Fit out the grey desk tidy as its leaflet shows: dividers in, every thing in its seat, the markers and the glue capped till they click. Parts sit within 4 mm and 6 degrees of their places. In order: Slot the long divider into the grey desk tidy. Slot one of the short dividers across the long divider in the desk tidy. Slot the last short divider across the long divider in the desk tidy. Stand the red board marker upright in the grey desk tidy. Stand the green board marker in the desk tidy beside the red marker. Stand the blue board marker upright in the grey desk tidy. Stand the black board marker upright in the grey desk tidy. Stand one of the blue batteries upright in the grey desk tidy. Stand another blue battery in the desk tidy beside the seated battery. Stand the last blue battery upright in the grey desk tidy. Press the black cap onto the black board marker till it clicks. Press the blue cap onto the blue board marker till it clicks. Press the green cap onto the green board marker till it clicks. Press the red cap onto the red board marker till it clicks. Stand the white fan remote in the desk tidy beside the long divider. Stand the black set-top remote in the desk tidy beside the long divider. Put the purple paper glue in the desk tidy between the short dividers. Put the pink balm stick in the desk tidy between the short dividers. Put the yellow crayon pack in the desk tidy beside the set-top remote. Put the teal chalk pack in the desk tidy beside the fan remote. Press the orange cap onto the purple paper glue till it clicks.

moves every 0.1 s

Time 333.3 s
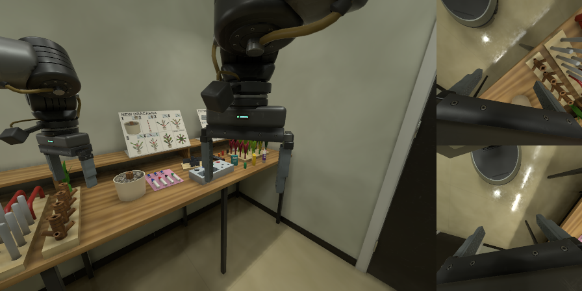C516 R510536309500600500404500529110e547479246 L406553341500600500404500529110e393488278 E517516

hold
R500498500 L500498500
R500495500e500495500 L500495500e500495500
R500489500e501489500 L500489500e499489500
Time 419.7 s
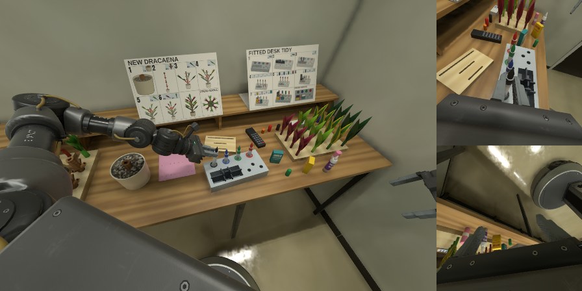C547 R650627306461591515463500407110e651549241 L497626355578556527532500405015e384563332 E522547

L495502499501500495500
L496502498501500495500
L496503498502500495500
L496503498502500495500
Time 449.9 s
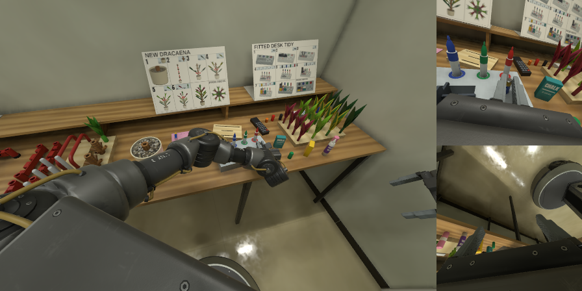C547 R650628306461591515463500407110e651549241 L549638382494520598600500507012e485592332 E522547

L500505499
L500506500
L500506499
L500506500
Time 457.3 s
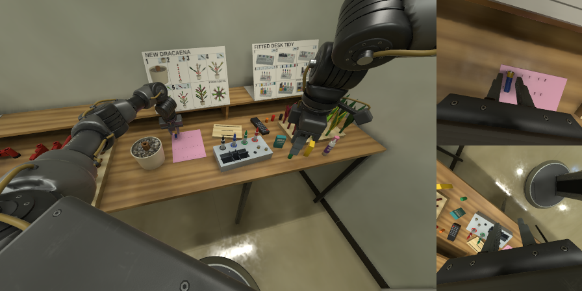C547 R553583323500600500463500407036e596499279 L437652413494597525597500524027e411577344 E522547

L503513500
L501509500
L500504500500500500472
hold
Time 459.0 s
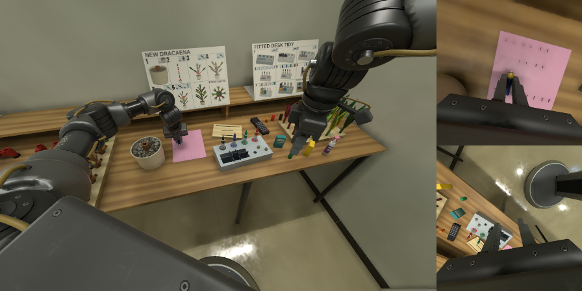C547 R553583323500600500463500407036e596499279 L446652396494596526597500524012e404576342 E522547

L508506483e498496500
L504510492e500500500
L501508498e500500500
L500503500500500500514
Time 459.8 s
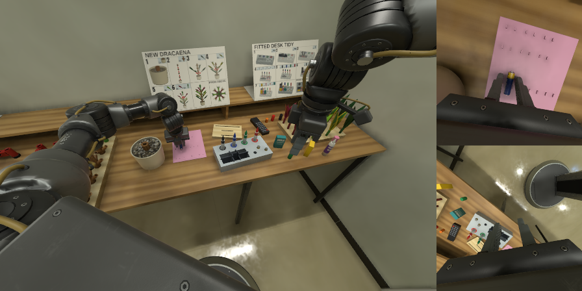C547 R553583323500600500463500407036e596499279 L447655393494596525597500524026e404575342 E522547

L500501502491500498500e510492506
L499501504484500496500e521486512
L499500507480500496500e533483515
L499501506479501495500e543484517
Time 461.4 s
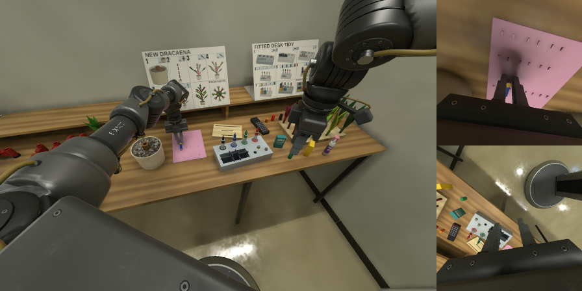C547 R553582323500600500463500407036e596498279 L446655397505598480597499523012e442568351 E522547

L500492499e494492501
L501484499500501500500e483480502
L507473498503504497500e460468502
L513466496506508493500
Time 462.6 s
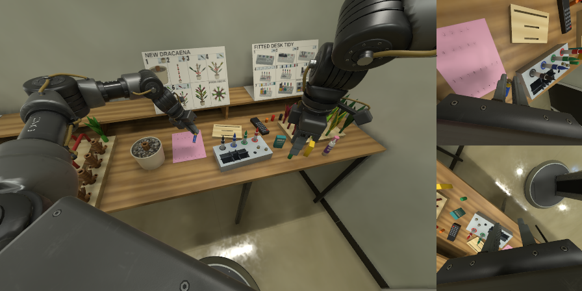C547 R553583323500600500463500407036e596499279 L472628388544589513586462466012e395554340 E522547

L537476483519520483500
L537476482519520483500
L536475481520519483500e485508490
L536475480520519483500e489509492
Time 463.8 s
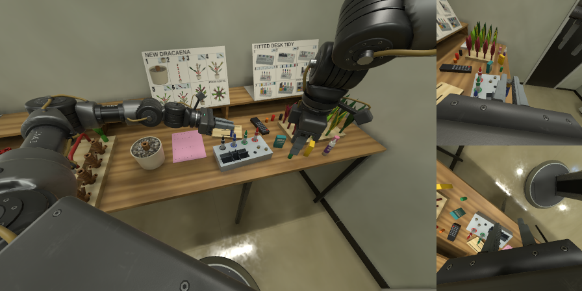C547 R553583323500600500463500407036e596498279 L514596364597525505506495400012e389566335 E522547

L512489491509507493500
hold
hold
L500500499
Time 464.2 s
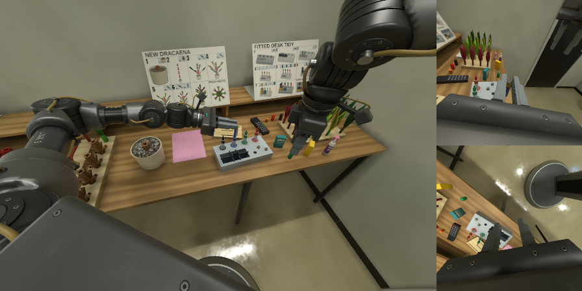C547 R553583323500600500463500407036e596498279 L516594362598520502502500400012e391567336 E522547

hold
R500499500 L500499500
R500493499e500493500 L500493500e500492500
R500485499e500484500 L500485500e500484500
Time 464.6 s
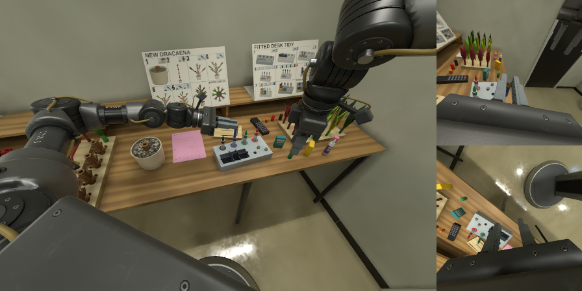C547 R553582323500600500463500407036e596499279 L516594362598520502502500400012e390568336 E522547

R500479499e500478500 L500479499e500478500
R500480499e500480501 L500480499e500480500
R500485500e500486501 L500485500e500485500
hold
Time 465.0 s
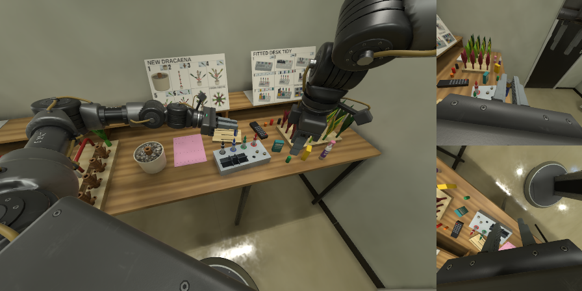C547 R553583323500600500463500407036e596499280 L516594362598521502502500400012e390567336 E522547

hold
hold
hold
L500499499
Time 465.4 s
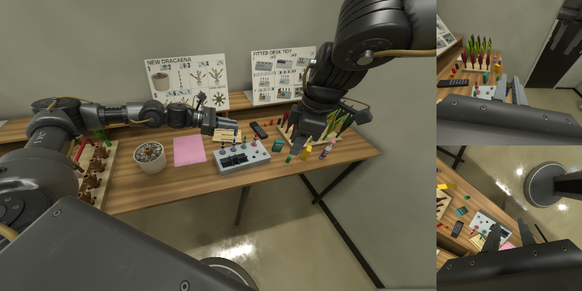C547 R553583323500600500463500407036e596499279 L516594362598521502502500400012e390567336 E522547

hold
B500500496
B501500486
B501500474
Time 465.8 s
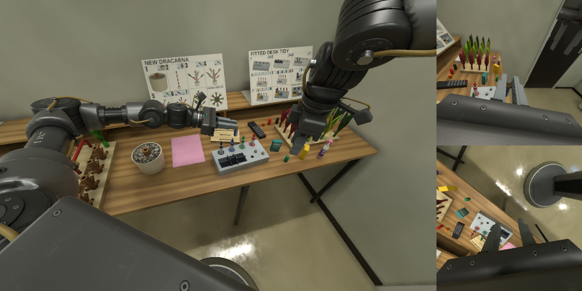C547 R553582323500600500463500407036e596499280 L516594362598520502502500400012e390567335 E522547

R502500499 L503500499500501500500 B502500462
B502500451
R502500499 B502500441
B503500434
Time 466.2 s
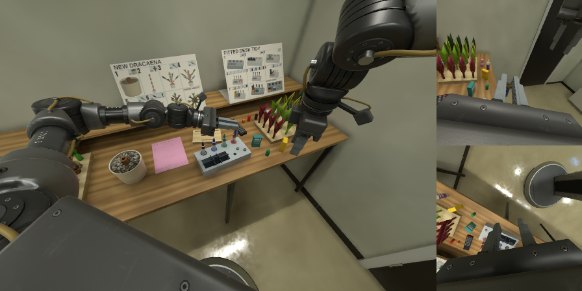C547 R553583323500600500463500407036e594498281 L517594362598520501501500400012e388567334 E522547

R501500499 L501499500 B503500428
B503500423
B503500419
B504500418
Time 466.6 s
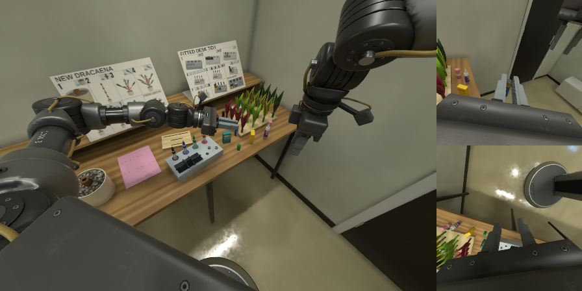C547 R553583323500600500463500407036e594499282 L517594362598520501501500400012e387567333 E522547

B504500418
L500500499 B504500421
B503500426
B503500431
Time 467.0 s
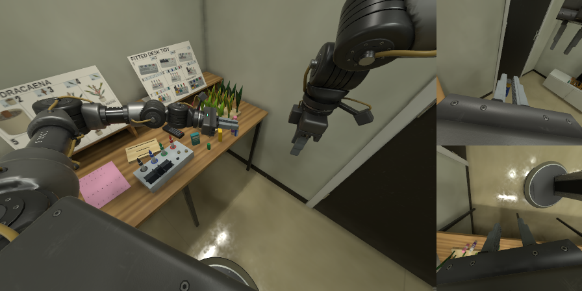C547 R553583323500600500463500407036e594499281 L517594362598520501501500400012e388567334 E522547

B503500438
B503500447
L499500500 B502500458
B501500470
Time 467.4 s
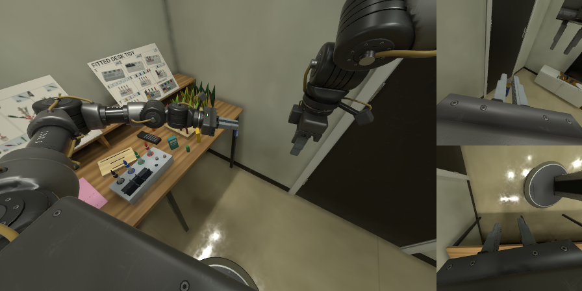C547 R553583323500600500463500407036e595499280 L517594362598521501501500400012e389567335 E522547

R498499500 L497499500 B501500482
B501500492
B506500499
B514500501
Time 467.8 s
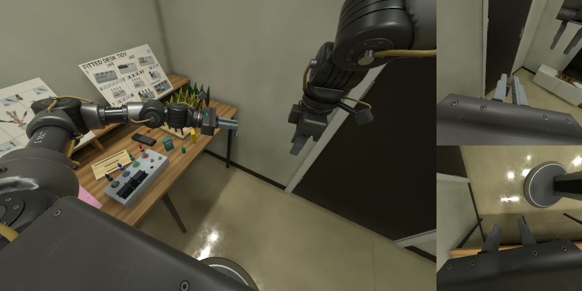C547 R553582323500600500463500407036e596499279 L517594362598520501501500400012e391567337 E522547

B524500500
L501502503 B534500499
B543500499
B550500499
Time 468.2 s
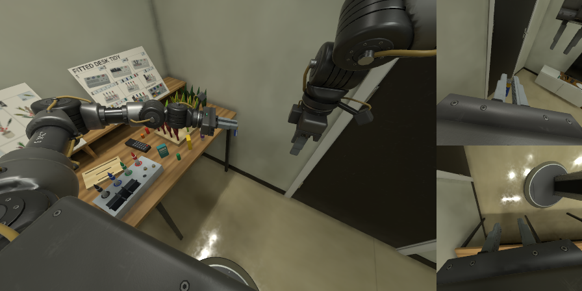C547 R553582323500600500463500407036e595499277 L516594362598520501501500400012e390567334 E522547

B557500499
B562500499
R500501501 B567500499
B570500499
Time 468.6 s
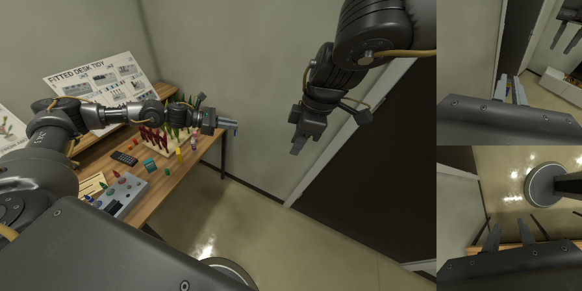C547 R553583323500600500463500407036e595499276 L516594362598520501501500400012e389567333 E522547

B571500500
B572500500
B571500500
B569500499
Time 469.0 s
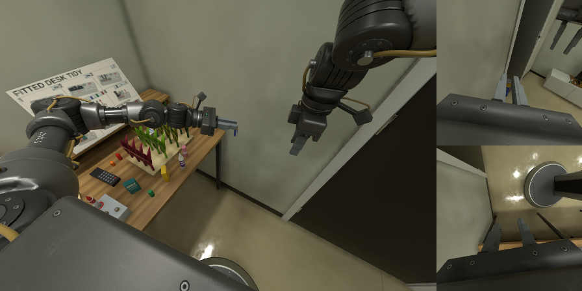C547 R553583323500600500463500407036e594499276 L516594362598520501501500400012e389567333 E522547

B566500499
B560500499
B554500500
B546500500
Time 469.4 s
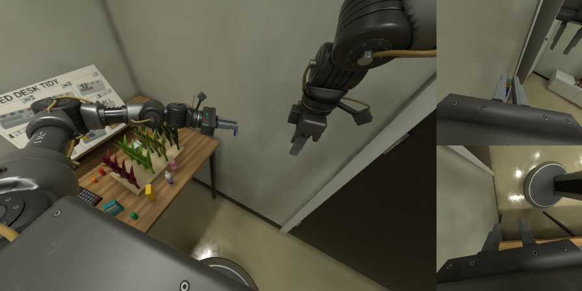C547 R553583323500600500463500407036e595499276 L516594362598521501501500400012e389567333 E522547

B538500500
B529500500
B520500500
B509500500
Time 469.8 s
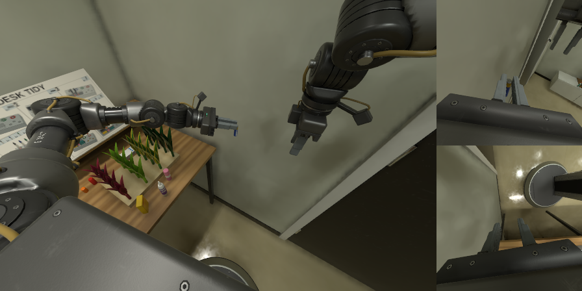C547 R553583323500600500463500407036e595499278 L516595362598521501501500400012e390567335 E522547

B502500502
B500500507
B500500513
R500500501 B501500519
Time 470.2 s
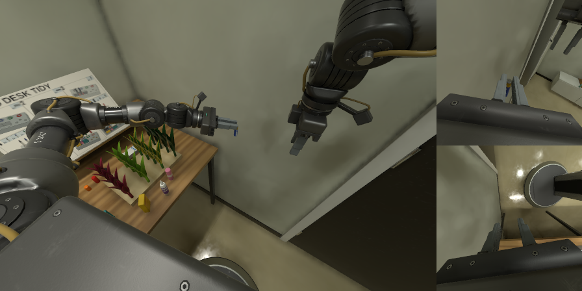C547 R553583323500600500463500407036e596499279 L516594362598520501501500400012e391567337 E522547

B501500525
B502500531
L499499499 B501500537
R499499499 L499499499500499500500 B502500542
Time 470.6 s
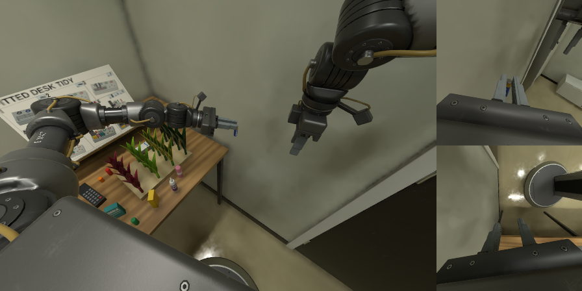C547 R553583323500600500463500407036e597499278 L516594362598521501501500400012e392567338 E522547

B502500547
R499500501 L499500500 B502500552
B502500557
B502500561
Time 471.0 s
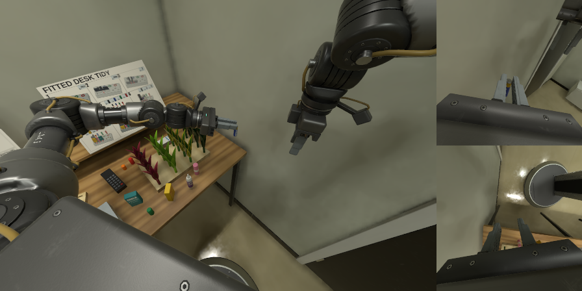C547 R553583323500600500463500407036e597499277 L516594362598521502502500400012e393567338 E522547

B503500566
B503500570
B503500574
R499500500 L499500500 B503500578
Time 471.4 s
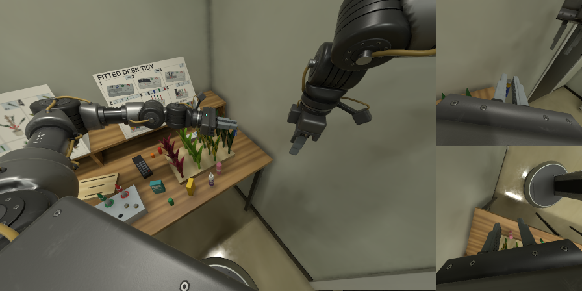C547 R552583323500600500463500407036e597499276 L516594362598521502502500400012e393567339 E522547

B503500579
B504500582
B504500585
B504500587
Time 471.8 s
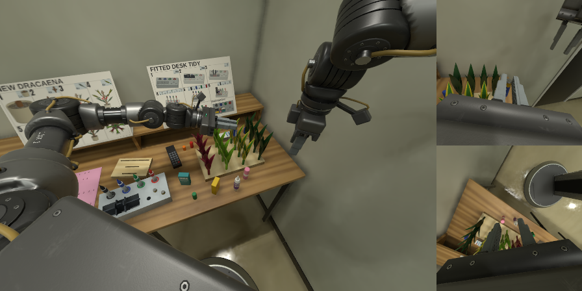C547 R552583323500600500463500407036e597499276 L516594362598521502502500400012e393567339 E522547

B503500588
B503500589
B504500590
B504500591
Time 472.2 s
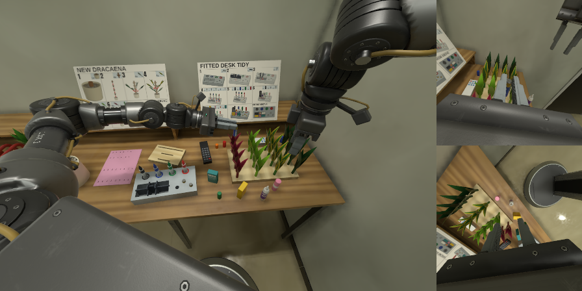C547 R552583323500600500463500407036e597499276 L516594362598520502502500400012e394567339 E522547

B504500591
B504500589
B504500588
B503500588
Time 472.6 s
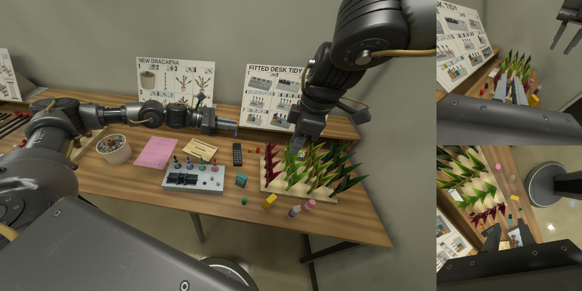C547 R552583323500600500463500407036e597499276 L516594362598521502502500400012e394567339 E522547

B503500586
B504500582
B504500580
B503500577
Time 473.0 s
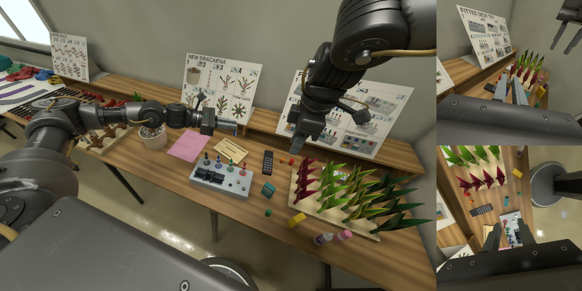C547 R552583323500600500463500407036e597499277 L516594362598520502502500400012e393567338 E522547

B503500573
B503500570
B503500566
L501500500 B503500562
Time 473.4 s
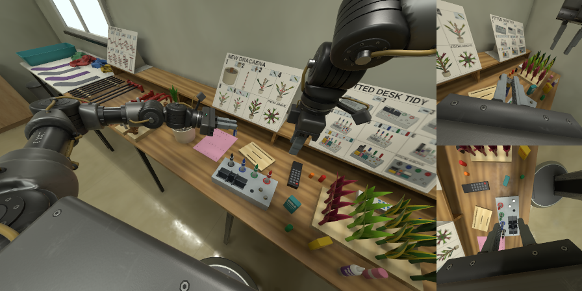C547 R552583323500600500463500407036e597499277 L516594362598520502502500400012e393567338 E522547

B503500557
B502500552
R501500499 B502500547
L501499499 B502500541
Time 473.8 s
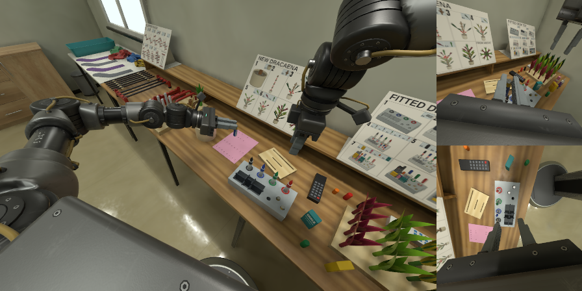C547 R552583323500600500463500407036e595499279 L516594362598520502502500400012e390567336 E522547

B502500536
B501500530
B501500525
R501499499 B501500518
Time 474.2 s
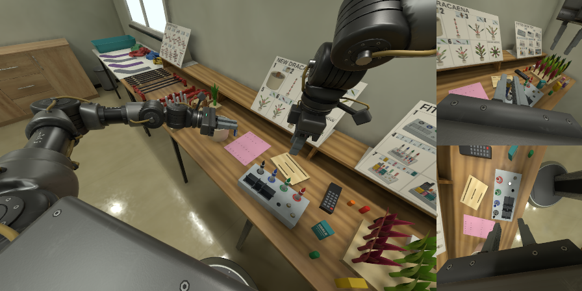C547 R552583323500600500463500407036e596499279 L516594362598520502502500400012e391567337 E522547

B501500513
L502500500
hold
hold
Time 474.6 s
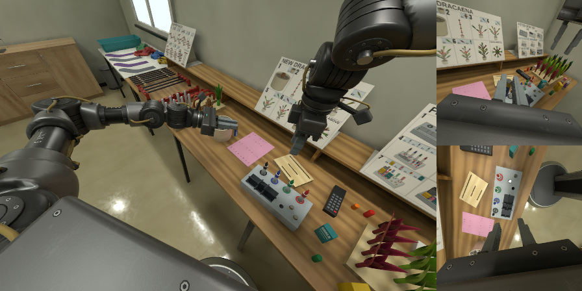C547 R553583323500600500463500407036e596499279 L516594362598520502502500400012e391567336 E522547

hold
hold
hold
E490501
E467503
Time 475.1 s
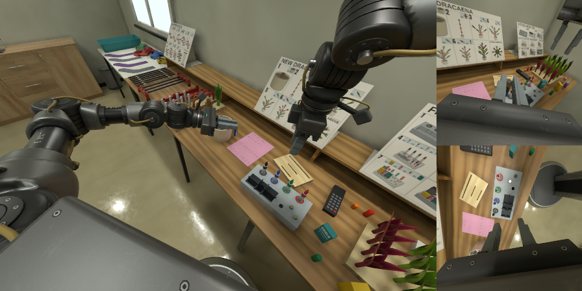C547 R552583323500600500464500407036e595499280 L516594362598520503503500400012e390567336 E522547

E434506
E401509
E375511
E363512
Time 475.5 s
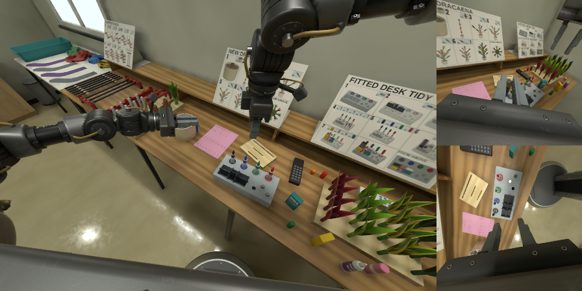C549 R517582336500600500497500400036e573498310 L470594360591520535536500407012e360567293 E502549

E366512
E384511
E415508
hold
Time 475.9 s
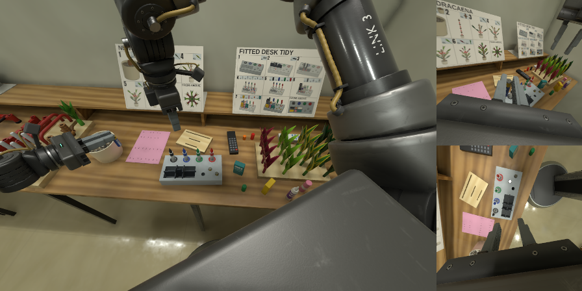C552 R462581331500600500547500412036e524497336 L409593329562521576577500437012e347566217 E473552

hold
hold
hold
hold
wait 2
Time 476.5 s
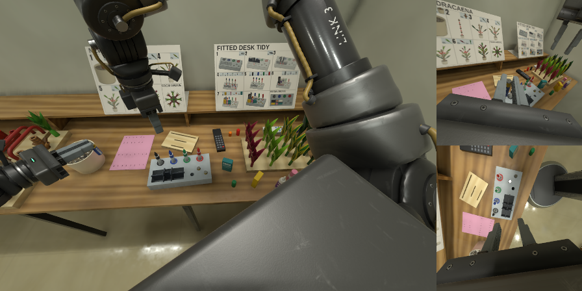C552 R455581328500600500553500416036e515497337 L402593322556521580582500443012e348566205 E468552

L511506501
L524513503499501500500
L540521504498501501500
L548526506497501501500
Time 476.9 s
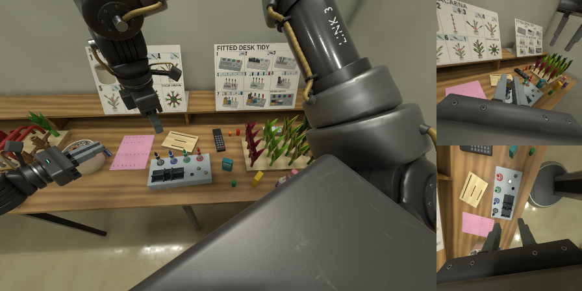C552 R455581328500600500554500416036e515497337 L410597323557522580582500442012e349569209 E468552

L555530506496501501500
L557532505496501502500
L558532505497501502500e516524537
L559531505497502502500
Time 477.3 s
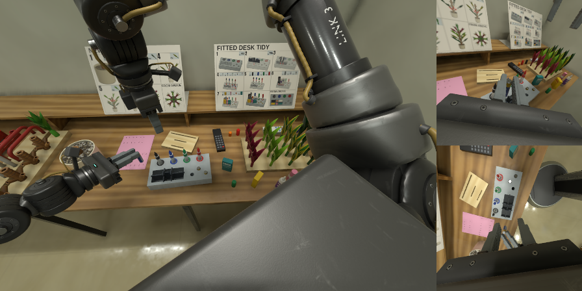C552 R455581328500600500553500416036e515497337 L432610326557527578581499441012e354578223 E468552

L559530506497501502500
L559529506496501503500
L559529506496501504500
L557530506496501505500e534523541
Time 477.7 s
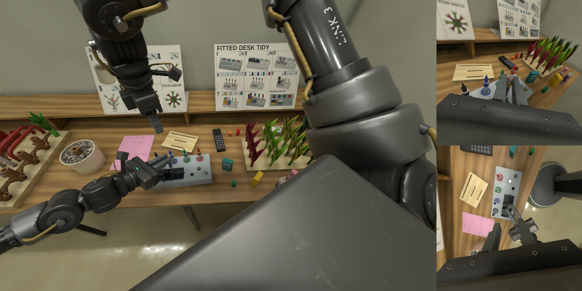C552 R455581328500600500554500416036e515497337 L456622328557533575580499440012e365590239 E468552

L548536505496500505500
L534540504497500504500
L519536502498500502500
L508528500
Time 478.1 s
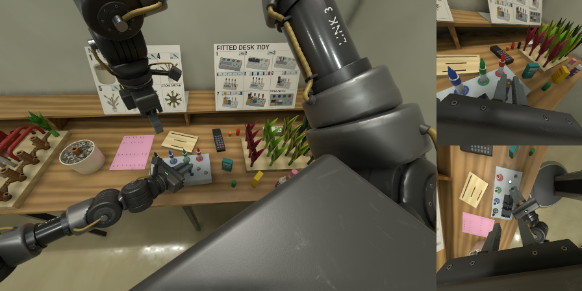C552 R455581328500600500554500416036e515497337 L471636330556539573579500439012e376600248 E468552

L501515500
hold
L500500500
hold
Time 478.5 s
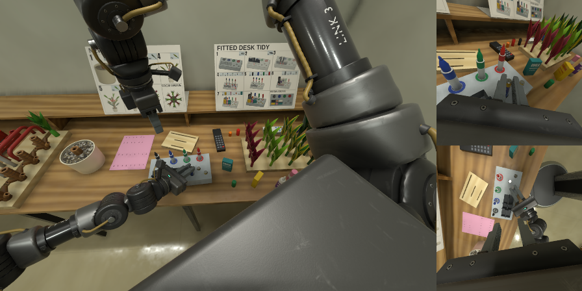C552 R455581328500600500554500416036e515497337 L472640330556539573579500439012e378602247 E468552

hold
hold
L500501499
L501502499
L502503501
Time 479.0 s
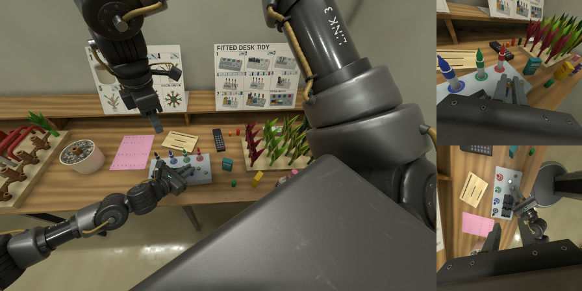C552 R455581328500600500554500416036e515497337 L472641330556539573580500439012e378603247 E468552

hold
L502502502
L501501501501500499500
L501502500503500498500
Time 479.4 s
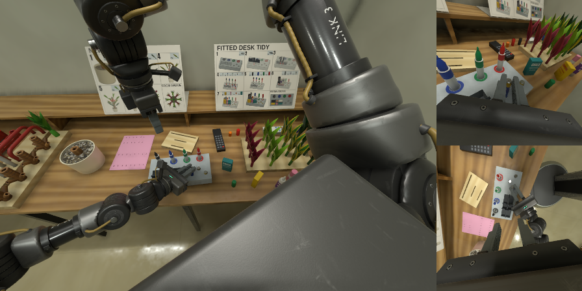C552 R455581328500600500553500416036e515497337 L472642331556538574580500439012e379603247 E468552

L499502499504500496500
L498503498505500496500
L498503497506500496500
L498503496506500496500
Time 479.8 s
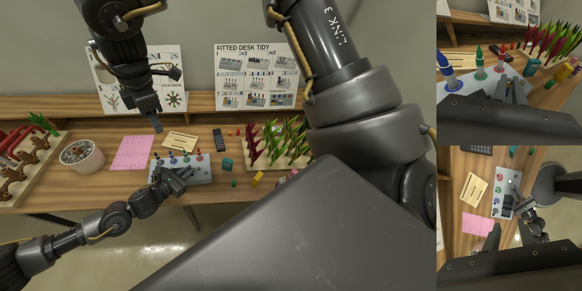C552 R455581328500600500554500416036e515497337 L472643330558530576579500439012e380608243 E468552

L498503497505500496500
L498503497505500496500
L498504498504500496500
L499504498503500497500
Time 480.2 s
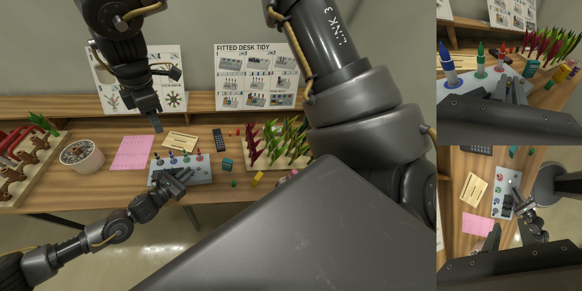C552 R455581328500600500554500416036e515497337 L471644329559522578579500439012e381612239 E468552

L500505499
L500505500
L500506500
L500506500
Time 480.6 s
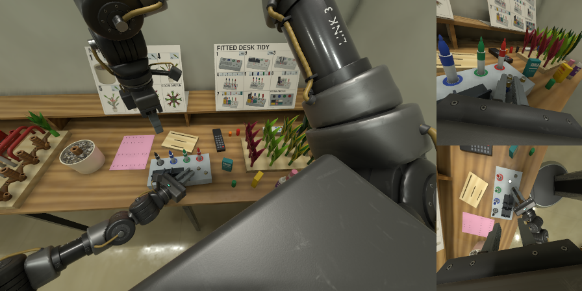C552 R455581328500600500553500416036e515497337 L471646329559521578579500439012e381613238 E468552

L500506500
L500506500
L501507500
L501507500
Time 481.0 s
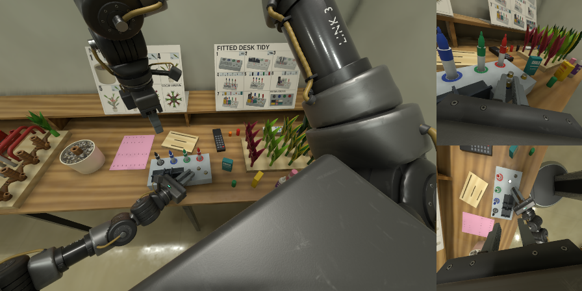C552 R455581328500600500554500416036e515497337 L471648329559520578580500439012e382614238 E468552

L501506500
hold
hold
L500500500500500500500
hold
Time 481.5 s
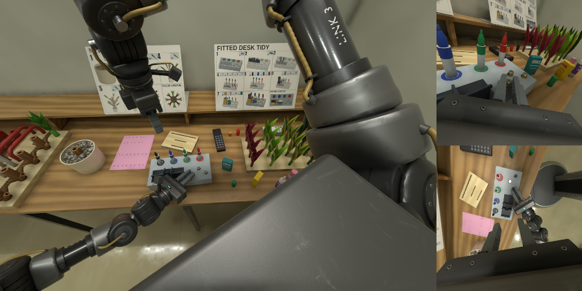C552 R455581328500600500554500416036e515497337 L471649329559520578580500439012e383615237 E468552

hold
hold
L500500500500500500510
L500500500500500500506
hold
